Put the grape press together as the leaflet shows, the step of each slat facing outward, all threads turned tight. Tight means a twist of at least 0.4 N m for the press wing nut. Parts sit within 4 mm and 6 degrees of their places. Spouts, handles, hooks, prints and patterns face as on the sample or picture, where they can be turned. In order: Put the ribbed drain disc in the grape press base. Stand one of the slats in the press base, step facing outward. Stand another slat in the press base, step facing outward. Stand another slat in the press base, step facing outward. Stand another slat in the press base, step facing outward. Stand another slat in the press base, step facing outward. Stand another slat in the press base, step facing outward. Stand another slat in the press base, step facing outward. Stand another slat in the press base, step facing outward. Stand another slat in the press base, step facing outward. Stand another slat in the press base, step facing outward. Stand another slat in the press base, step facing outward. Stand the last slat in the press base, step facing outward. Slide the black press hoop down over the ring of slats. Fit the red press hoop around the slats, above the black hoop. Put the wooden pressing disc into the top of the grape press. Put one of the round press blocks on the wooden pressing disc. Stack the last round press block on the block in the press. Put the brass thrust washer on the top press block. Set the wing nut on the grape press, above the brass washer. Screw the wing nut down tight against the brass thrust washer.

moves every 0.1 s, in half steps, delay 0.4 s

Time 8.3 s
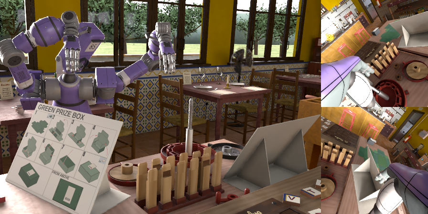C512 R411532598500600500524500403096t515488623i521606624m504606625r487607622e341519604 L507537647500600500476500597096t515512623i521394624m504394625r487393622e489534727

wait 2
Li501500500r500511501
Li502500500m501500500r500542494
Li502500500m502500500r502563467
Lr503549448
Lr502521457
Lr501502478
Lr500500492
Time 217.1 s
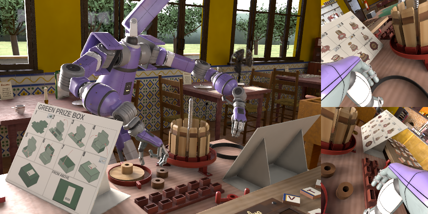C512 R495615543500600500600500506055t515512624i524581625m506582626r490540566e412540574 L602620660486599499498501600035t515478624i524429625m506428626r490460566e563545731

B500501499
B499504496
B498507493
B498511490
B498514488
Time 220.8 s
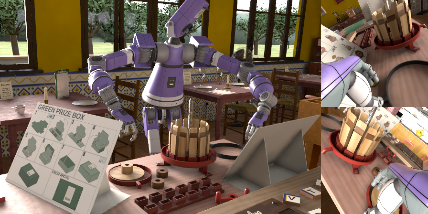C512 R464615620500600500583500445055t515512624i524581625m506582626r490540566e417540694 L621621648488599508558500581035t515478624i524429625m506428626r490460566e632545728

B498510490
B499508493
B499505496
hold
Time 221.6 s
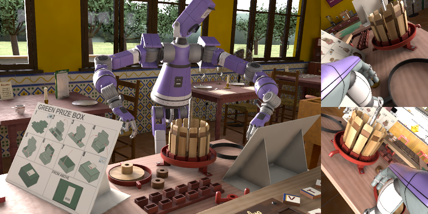C512 R464615630500600500579500438055t515512624i524581625m506582626r490540566e423540708 L622621645489599509564500577035t515478624i524429625m506428626r490460566e640545725

R500498500 L500498500
R500496500e496502501 L500496500e507500503
Re492508503 Le515504504
R500500500e490514503 Le519510505
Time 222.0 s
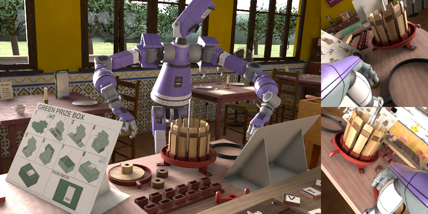C512 R464615630500600500579500438055t515512624i524581625m506582626r490540566e423540708 L622621645489599509564500577035t515478624i524429625m506428626r490460566e640545725

R500500500e492512503 L500500500e517510506
R500500500e494510501 L500500500e510508503
hold
hold
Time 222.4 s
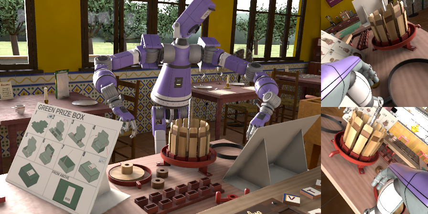C512 R464615630500600501579500438055t515512624i524581625m506582626r490540566e422541708 L622621645489599509564500577035t515478624i524429625m506428626r490460566e641545725

hold
R500502500
hold
R504502501500502500500t500504500i500496500m500496500 L500502500
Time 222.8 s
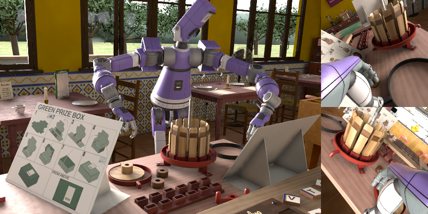C512 R464615630500600500579500438055t515512624i524581625m506582626r490540566e421543709 L622621645489599509564500577035t515478624i524429625m506428626r490460566e644547726

R515504508500506500500t500509500i500495500m500491500 L500512498
R533506517502514500500t500505500i500495500m500495500 L499526496
R559510528504524497500t500504500i500495500m500494500 L499544496
R580512537504534497500t500503500i500495500 L499552494
R591514545504536497500t500504500 L497546496
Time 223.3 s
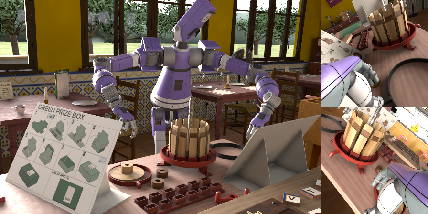C512 R464615630500600500578500438053t515513624i524580625m506581626r490540566e421543709 L622621645489599509564500577035t515478624i524429625m506428626r490460566e644547726

R591514545503538495500t500506499i499497500m500496499 L499530496
R594516547505540495500t500501500i500499500m500499500 L500516498
R593516543503540495500t500508498i499496499m500496498r500501499 L500504500
R597516543503542495500t500499500i500500501m500501500r500501500
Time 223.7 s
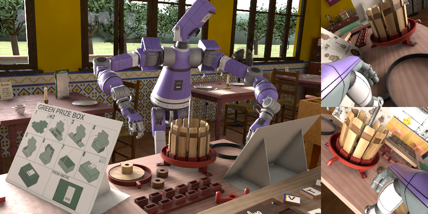C512 R476617636501600502567501426039t515519624i524573625m506573626r490540566e421542710 L622629644489599509564500577035t515478624i524429625m506428626r490460566e640553724

R595514545503542495500i500501500
R593514543504540497500r500500501
R593516545504540497500
R593516545504540497500
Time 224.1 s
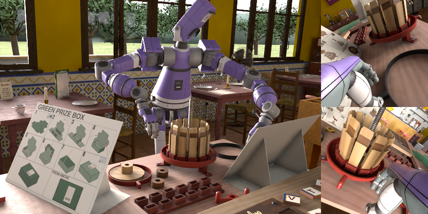C512 R497620646505600505544502410031t515524624i524570625m506570625r490540566e424549707 L622633644489599509564500577035t515478624i524429625m506428626r490460566e638555722

R598516546504540497500 L500500500500502500500
R598516546506540497500
R594516547506540497500e615558483 L500500500500500500500
R592516547504540497500e618546489
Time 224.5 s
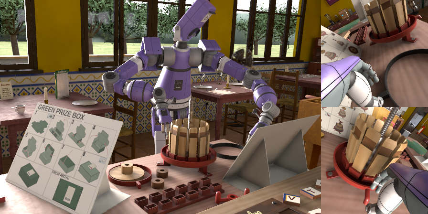C512 R518623656509599505514504401033t515523624i524571625m506571625r490541566e437564700 L622633644489599509564500577035t515478624i524429625m506428626r490460566e638555722

R596516547504540497500e624546504
R596516547504540497500e626542518
R596516549504540497500e627536528
R594516547504538497500e620526535
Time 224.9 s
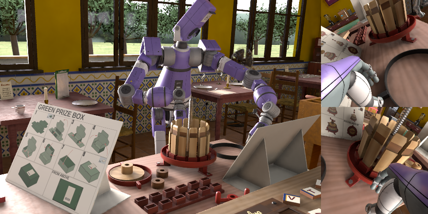C512 R539627666513599505484508402034t515523624i524571625m506571625r490541566e461580696 L622633644489599509565500576035t515478624i524429625m506428626r490460566e638555722

R587514544503536495500e611516541
R568510535504528497500e583506532
R544508522502516498500e553496515
R522504509500508498500e525494503
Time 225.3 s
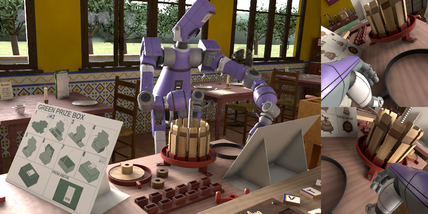C512 R560630676517599503455511411034t515523624i524571625m506571625r490541566e488588699 L622633644489599509565500576035t515478624i524429625m506428626r490460566e638555722

hold
hold
R498508500t500502500i500499500m500498500 L500508500t500497500i500502500m500504499
R498518502t500508500i500493500m500492500e497498494 L500518500t500492500i500508500m500509499
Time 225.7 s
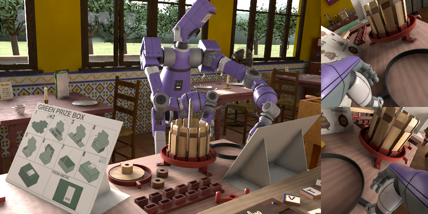C512 R575633683519598502438513423034t515522624i524571625m506571625r490541566e507590705 L622633644489599509565500576035t515478624i524429625m506428626r490460566e638555722

R500526502t500510500i500489500m500490500e498492488 L500526500500502500500t500497500i500503500m500503499
R500530502t500509498i500497499m500496498r500500499e500490488 L498530500t501489498i499505499m500505499r500499499
R500532502502502500500t500499500i500500501m500499500r500499500e500490488 L498532500t500499500i500502500m500501500r500499500
R500530500t500501501i500497501m500498501e500490488 L500532500t500498501i500503501m500503501r500500501
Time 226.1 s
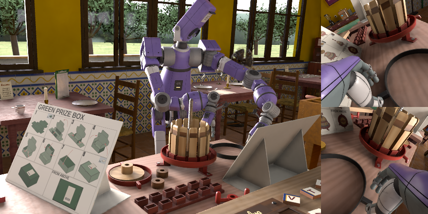C512 R575633683520598501437514423033t515523624i524571625m506571625r490541566e507590705 L622634644489599509565500576033t515477624i524429625m506429626r490460566e638556722

R500526500500500500500t500500501i500497500e501492490 L500528500t499499501i500503501m500503501
R500520500t500503500i500496499e501494494 L500520500t500497500i500504500m500504500
Rt501514496i499491498m500493497r500501498e499498496 Lt501484495i499509497m500508497r500500498
R500502500t500501500i500499500m500500499r500501500 L500502500t500499500i500501500m500501500r501500500
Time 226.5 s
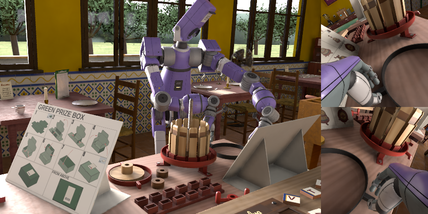C512 R575640684520598501437514424017t515532623i524565625m506563624r490540566e507588702 L622640644489599509565500576018t516468623i523436625m506436624r490459565e634560720

Rt500504499i500499500m500497499r500500499 Lt501491497i499505498m500504498r500500499
Rt501509497i499497498m500495498r500500497 Lt501488496i499506498m500505498r500500497
Rt500508497 Lt500494500i497510498m498509497
Rt500507498i499497499m500496499r500500497 Lt502483496i497516493m499515491
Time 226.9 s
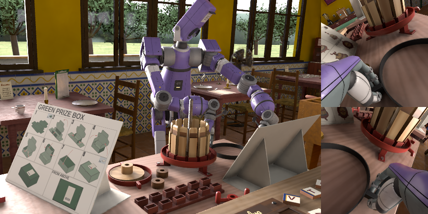C512 R575644684520598501437514424009t516535624i524559625m506559625r490540566e508587701 L622644644489599509565500576009t515465624i523441625m506441624r490460566e630562719

Rr500500497 Lt502482495
Rt500509497i500496499m500495498 Lt503479493i499512493m500512492
Rt500508498i500497499r500500497 Lm499510493
Rt500506499m500496499r500501497 Lm499510494
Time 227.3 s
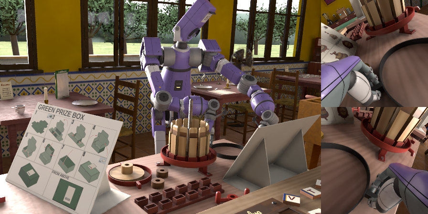C512 R575644684520598501437514424008t516536623i523559624m506559625r490540563e508587701 L622644644489599509565500576007t515464624i523442625m506442624r490460563e631562719

Rt500504499i500499500m499497499
Rt500503499m499498499r500501499
Rt500501499i499500500m500498499r500501501
Rt500501500m500499500r500500502
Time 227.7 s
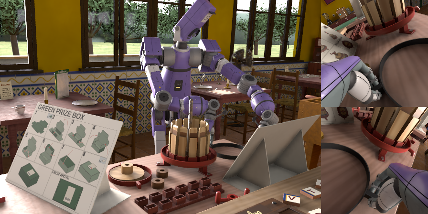C512 R575644684520598501437514424008t516536623i524559625m507559625r490540559e508587701 L622644644489599509565500576006t515465625i521444624m505444623r490460562e630562719

Ri500501500r500500503
Ri501500500r500499503
Rt499501499
Rt500509499i497490498m498492497r500499502
Rt502521494i496484493m499484491r500500501
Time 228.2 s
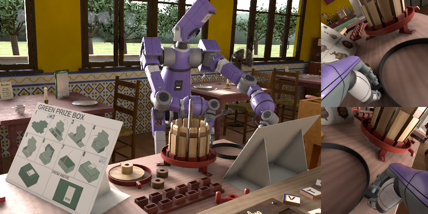C512 R575644684520598501437514424010t516534624i523559625m506559625r490542558e508587701 L622644644489599509566500576006t515465625i521444623m504444623r490460562e630562719

Ri497484493
Rt503521493i499484492m500488493
Ri499484492m499489494
hold
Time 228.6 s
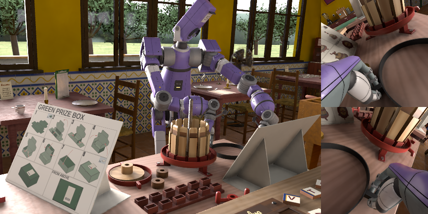C512 R575644684520598501437514424009t516535624i523558625m505558625r490541562e508587701 L622644644489599509566500576006t515465625i521444623m504444623r490460562e630562719

hold
hold
hold
hold
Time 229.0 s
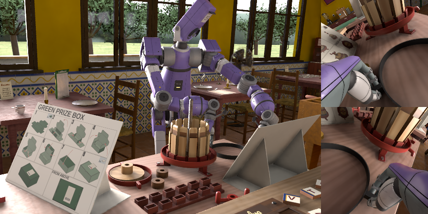C512 R575644684520598501437514424006t516534625i521555624m505556624r490541562e508587701 L622644644489599509566500575006t515465625i521444623m504444623r490460562e630562719

R498484502 L502486500
R498466500 L502468500
R493446495500496500500 L502444498498494500500
R486430488500492500500 L502428500500490500500e548446525
R477418479500486502500 L500414502500484500500e553434531
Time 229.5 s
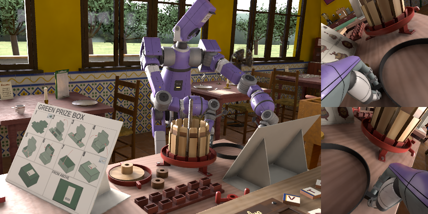C512 R576644684520598502437514424006t515534625i518555623m504555624r490541562e508587701 L621644644489599510566500575006t515465625i521444623m504444623r490460562e630562719

R472410472500482502500e465462451 L499406504500480500500e552434537
R467408468500480500500e461446441 L497404505498478502500e544434536
R469404466500478500500e461430437 L497400505498478502500
R471406466502478502500e463420439 L497404507500478500500
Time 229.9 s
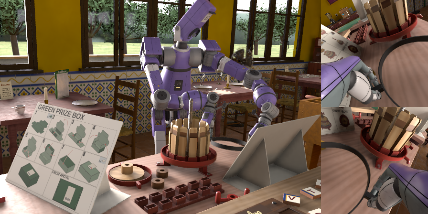C512 R574631682520598502441514421006t515533625i518554623m504555624r490541562e505584697 L622632645489599509562499578006t515465625i521444623m504444623r490460562e638555723

R471406466502478502500e461406439 L497404507500478500500
R471404466500478500500e457390442 L495400507500476500500
R471404466500478500500e455380452 L493400507500476500500
R470406462502478502500e450374465 L491402507500476500500
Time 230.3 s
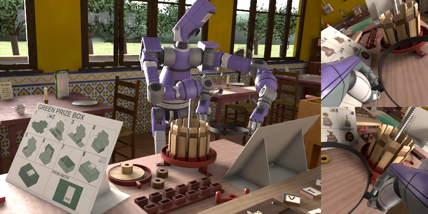C512 R567611675519598505454513412006t515533625i518554623m504555624r490541562e497573685 L620612646488599507549500587006t515465625i521444623m504444623r490460562e648541730

R468408458502478502500e444374478 L487406506500476500500
R463408451500478500500e438392491 L480408503500476500500
R456412446500476500500e430424502 L472412500500474500500
R450418436502474500500e427450511 L463416495500472500500
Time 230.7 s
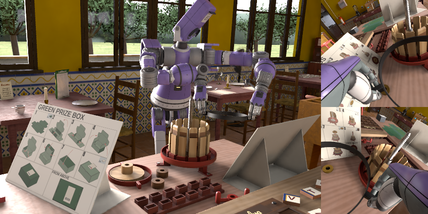C512 R561591668518598508469513406006t515533625i518554623m504555624r490541562e488551674 L619591647487599505534500594006t515465625i521445623m504444623r490460562e653528736

R446428431502474500500e427468515 L456426490500472500500
R445440425500470500500 L452438491500470500500
R444452421500468500500 L449452493500466500500
R444458417500468500500 L442458492500464500500
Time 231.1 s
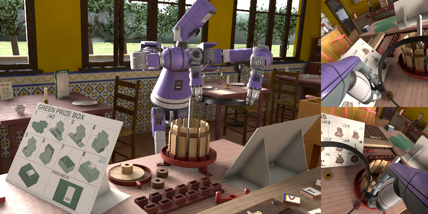C512 R553572657516598511487513402006t515533625i518554623m504555624r490541562e475529671 L613573648486599502516500599006t515465625i521445623m504444623r490460562e653519739

R441468414500468500500 L436468489500466500500
R439478412498468498500 L429476486500466500500
R436484408498466498500 L422480481500466500500
R434490406498468500500 L416488478500466500500
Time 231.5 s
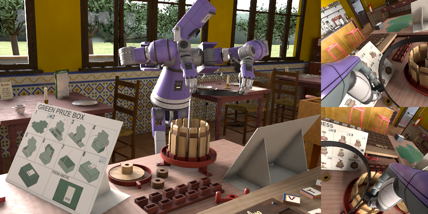C512 R542560642512598516510515402006t515533625i518554623m504555624r490541562e461524675 L602561646486599499493500600006t515465625i521445623m504444623r490460562e650512735

R434496405500468500500 L412494476500466500500e423470428
R436500408500470500500 L411498474500468500500e413472430
R441500414498472500500 L415498474500470498500
R456500434498478500500 L435502481500478500500
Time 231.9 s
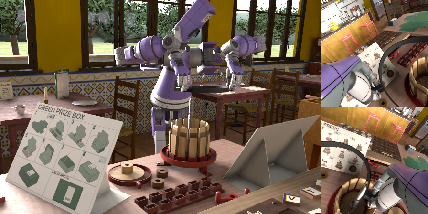C512 R529556624509598518534514407006t515533625i518554623m504555624r490541562e455524677 L586556643486599496469500595006t514465625i521445623m504444623r490460562e641505724

R472502458498486500500 L458500490500484500500
R487498480 L481498497
hold
hold
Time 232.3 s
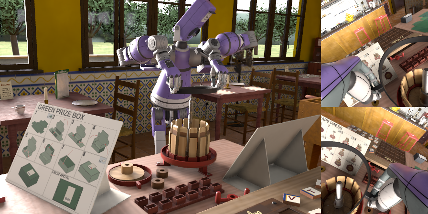C512 R516555605505598520554514417006t515533625i518554623m504555624r490541562e459524676 L567556637488599493448500585006t514465625i521445623m504444623r490460562e623500709

hold
R500514498502500502500 L504512499502500502500
R499530496505500503500 L504528499504500501500
R501552496507500505500 L506552499507500503500
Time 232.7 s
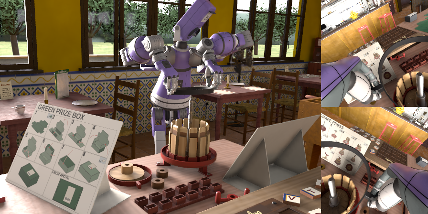C512 R513555602504598520558514420006t515533625i518554623m504555624r490541562e463524674 L563556636488599492444500583006t515465625i521445623m504444623r490460562e616500705

R501568494507502505500 L506568499509500505500e505530491
R503578493509502507500 L506576499511498506500
R501580496509500507500 L506576499509498507500
R501574496507500505500 L506574499507500505500
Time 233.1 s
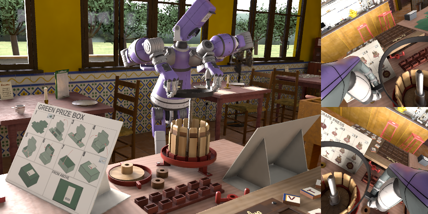C512 R513560601502598522558516420006t515533625i518554623m504555624r490541562e465525674 L563560636487599494444498583006t515465625i521445623m504444623r490460562e616502704

R500570498505500503500 L506568499e499530492
R498562498 L504562501502500502500
R498562500500502502500 L502562502
R500562500 L505562503
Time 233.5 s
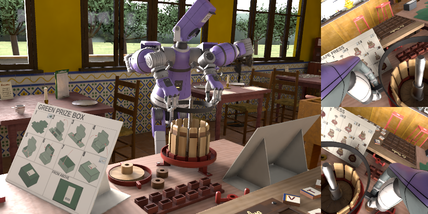C512 R514576601499596528558524422006t515533625i518554623m504555624r490541562e469531672 L564576635483599501443490582006t515465625i521445623m504444623r490460562e616510701

R500558498 L504558501
R500546498 L504548501
R498534500 L502536502
R498518500 L503518504
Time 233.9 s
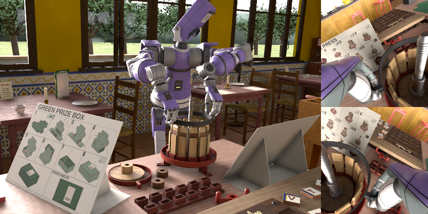C512 R514590601497595530557526422006t515533625i518554623m504555624r490541562e472538672 L564590635482598502443488581006t514465625i521445623m504444623r490460562e616517700

hold
L504500501
hold
R500500500 L504500501
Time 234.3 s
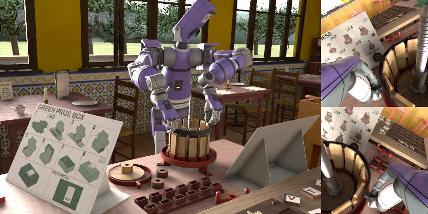C512 R514599601497595530557526422006t515533625i518554623m504555624r490541562e473543673 L564599635482598502443488581006t514465625i521445623m504444623r490460562e615523698

R500502500e496494501 L504504501500502498500
R500506500498500500500e492496501 L505510503498502498500e498498502
R500508500 L505512503
R500510500498502500500 L504512501
R498512500 L504514501
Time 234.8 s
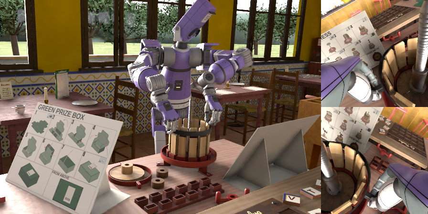C512 R514600601498596529557525422006t515533625i518554623m504555624r490541562e474543673 L564599635482598502443488581006t514465625i521445623m504444623r490460562e615524698

R498512500 L502514502
R498512500 L502512502
R500510500 L504510501
L504506501
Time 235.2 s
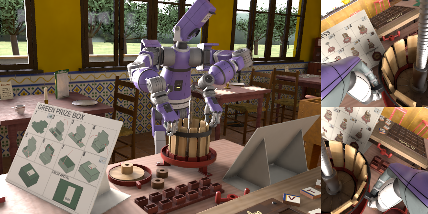C512 R514602601498596528557524422006t515533625i518554623m504555624r490541562e473543673 L564602635482598501444489582006t515465625i521445623m504444623r490460562e615524698

hold
hold
hold
R498514498 L502514502
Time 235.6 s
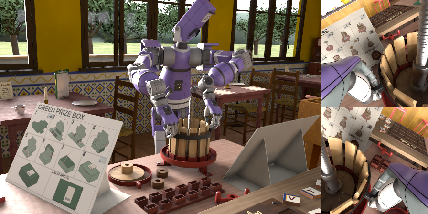C512 R514605601498596528557524421006t515533625i518554623m504555624r490541562e473545673 L564605635482598501444489582006t515465625i521445623m504444623r490460562e614526698

R498530498 L502530502
R500542500 L504544501
R500548500 L504550501e492526497
R500552500 L505552503e492526497
R500550500 L503552504e492530499
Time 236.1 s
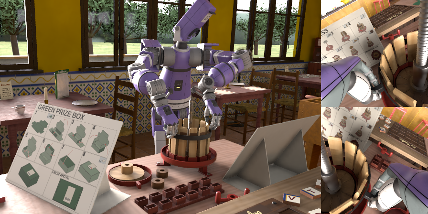C512 R514606601498596528557524421006t515533625i518554623m504555624r490541562e474545673 L564606635482598501444489582006t515465625i521445623m504444623r490460562e614527698

R498544500 L504544501e492528499
R500532498 L504534501e494520501
R500524500 L503526504
R500518498 L502520502
